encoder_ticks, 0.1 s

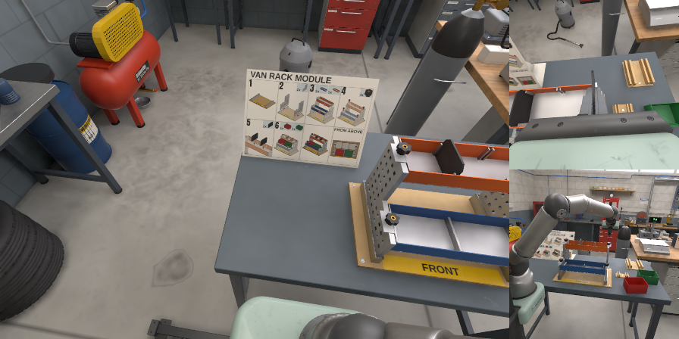R joints 103 36 65 85 1 47 128, 456 -468 334, 70 0 -72, 0 -100 0, 3. Torso joints 589. Base. Camera 7 161 682, 62 9 -78, 14 -99 0
3217,2458,2791,3013,2058,2584,3505,3,589,0,0,2048

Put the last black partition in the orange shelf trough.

3269,2398,2840,3122,2099,2525,3509,0,589,0,0,2048
